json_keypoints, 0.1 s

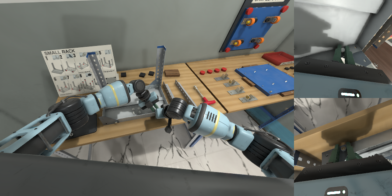R 493 -38 20, 36 28 -89, -29 94 18, 22. L 523 -26 23, -17 -58 -80, 24 -81 54, 12. Base. Head 5 49. Camera 142 6 575, 66 5 -75, 8 -100 0
{"right": {"points": [449.3, -72.3, 126.8, 498.7, -58.3, 16.3, 486.5, -18.7, 23.9]}, "left": {"points": [542.5, 43.0, 118.4, 526.4, -39.3, 31.1, 518.9, -13.6, 14.0]}, "base": [0.0, 0.0, 0.000], "head": [0.081, 0.850]}

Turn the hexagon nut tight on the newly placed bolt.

{"right": {"points": [434.7, -22.2, 125.2, 498.9, -57.5, 27.3, 485.5, -14.0, 14.2]}, "left": {"points": [540.5, 41.2, 117.3, 522.1, -37.5, 27.9, 516.8, -19.4, 15.8]}, "head": [0.082, 0.850]}
